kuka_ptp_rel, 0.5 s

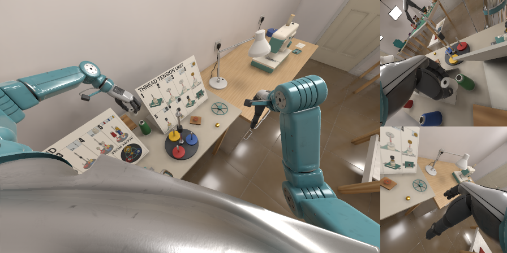R joints 32 9 -28 120 5 -110 30, 456 -123 1143, 0 0 -100, 100 0 0, 96, tips 15 -12 123, 21 106 124, 4 106 125. L joints 48 71 -63 76 120 -67 -89, 400 430 1031, 0 1 -100, -21 98 1, 28, tips 15 -24 124, 24 -67 126, 6 -67 125. Torso joints 489. Base. Head 17 58. Camera 89 21 1532, 51 16 -84, 30 -95 0

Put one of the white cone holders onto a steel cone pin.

L: PTP_REL {A1 3.09, A2 -0.63, A3 0.68, A4 21.80, A5 -9.79, A6 6.02, A7 23.97}
L: GRIP(13.2)
